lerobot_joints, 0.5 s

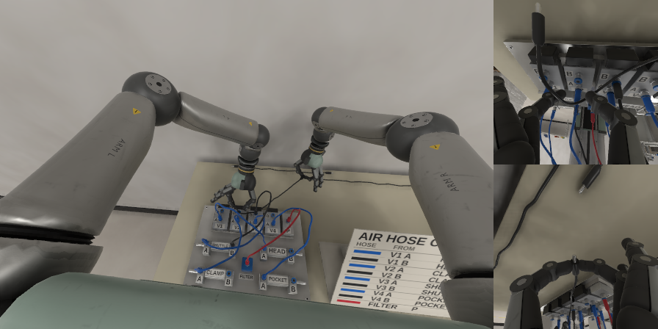R joints 93 15 -129 52 -66 38 -99, 616 -212 929, -23 11 -97, -66 -75 7, 6, tips 0 -14 129, 23 77 145, 0 10 131, -23 76 146. L joints 101 2 -130 83 -67 41 -109, 431 68 956, -48 13 -87, -9 -99 -10, 29, tips 0 24 145, 23 -102 129, 0 -23 146, -23 -102 129. Torso joints 834. Base. Head 6 49. Camera 134 7 1557, 65 7 -76, 10 -99 0
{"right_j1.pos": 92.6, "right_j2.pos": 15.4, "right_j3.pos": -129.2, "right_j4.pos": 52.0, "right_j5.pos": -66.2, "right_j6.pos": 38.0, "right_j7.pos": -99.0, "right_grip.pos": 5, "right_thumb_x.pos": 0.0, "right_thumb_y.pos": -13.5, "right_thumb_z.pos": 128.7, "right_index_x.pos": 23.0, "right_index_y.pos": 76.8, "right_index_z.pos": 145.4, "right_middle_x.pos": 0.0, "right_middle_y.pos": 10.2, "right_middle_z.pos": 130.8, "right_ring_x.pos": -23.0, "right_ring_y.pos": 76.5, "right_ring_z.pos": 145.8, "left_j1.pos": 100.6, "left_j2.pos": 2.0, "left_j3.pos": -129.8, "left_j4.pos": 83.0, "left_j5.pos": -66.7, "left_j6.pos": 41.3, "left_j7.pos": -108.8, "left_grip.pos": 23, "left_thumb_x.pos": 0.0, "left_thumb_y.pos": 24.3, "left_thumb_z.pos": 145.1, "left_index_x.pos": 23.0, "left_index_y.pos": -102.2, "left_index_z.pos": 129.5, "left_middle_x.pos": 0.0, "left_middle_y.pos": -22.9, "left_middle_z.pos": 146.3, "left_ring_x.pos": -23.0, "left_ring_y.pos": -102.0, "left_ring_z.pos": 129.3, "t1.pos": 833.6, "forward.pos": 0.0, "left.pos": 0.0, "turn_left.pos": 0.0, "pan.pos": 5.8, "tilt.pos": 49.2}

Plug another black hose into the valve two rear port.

{"right_j1.pos": 96.4, "right_j2.pos": 24.2, "right_j3.pos": -131.2, "right_j4.pos": 54.4, "right_j5.pos": -68.0, "right_j6.pos": 39.5, "right_j7.pos": -102.4, "right_grip.pos": 0, "right_thumb_x.pos": 0.0, "right_thumb_y.pos": -6.3, "right_thumb_z.pos": 124.5, "right_index_x.pos": 23.0, "right_index_y.pos": 76.5, "right_index_z.pos": 145.5, "right_middle_x.pos": 0.0, "right_middle_y.pos": -2.7, "right_middle_z.pos": 122.6, "right_ring_x.pos": -23.0, "right_ring_y.pos": 76.5, "right_ring_z.pos": 145.8, "left_j1.pos": 100.6, "left_j2.pos": 2.0, "left_j3.pos": -129.8, "left_j4.pos": 83.0, "left_j5.pos": -66.8, "left_j6.pos": 41.3, "left_j7.pos": -108.8, "left_grip.pos": 24, "left_thumb_x.pos": 0.0, "left_thumb_y.pos": 25.0, "left_thumb_z.pos": 144.9, "left_index_x.pos": 23.0, "left_index_y.pos": -102.9, "left_index_z.pos": 129.5, "left_middle_x.pos": 0.0, "left_middle_y.pos": -23.0, "left_middle_z.pos": 146.2, "left_ring_x.pos": -23.0, "left_ring_y.pos": -102.3, "left_ring_z.pos": 129.0, "t1.pos": 833.6, "forward.pos": 0.1, "left.pos": 0.0, "turn_left.pos": 0.0, "pan.pos": 5.9, "tilt.pos": 49.1}
